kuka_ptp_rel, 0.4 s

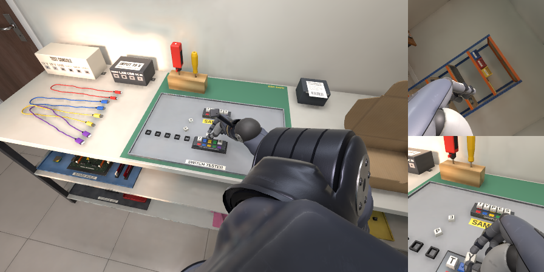R joints -32 21 32 127 20 -59 65, 376 -455 913, 48 26 -84, 47 -88 0, 4, tips 15 31 124, 16 58 125, 7 44 68, -10 41 61, -21 40 55. L joints 45 22 -9 129 -15 -83 116, 580 297 1396, 96 -24 13, -24 -97 -3, 96, tips 15 12 123, 21 -106 124, 4 -106 125, -13 -107 122, -28 -104 102. Torso joints 773. Base. Head -52 50. Camera 97 -60 1479, 39 -50 -77, -79 -61 0

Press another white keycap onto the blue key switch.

R: PTP_REL {A1 2.58, A2 -3.46, A3 -3.55, A4 0.33, A5 -7.22, A6 -1.80, A7 2.64}
R: GRIP(0.0)
R: SET_thumb({thumb_x 0.6, thumb_y 1.0, thumb_z 0.8})
L: PTP_REL {A1 -0.09, A2 0.08, A3 0.15, A4 -0.04, A5 0.14, A6 0.12, A7 0.03}
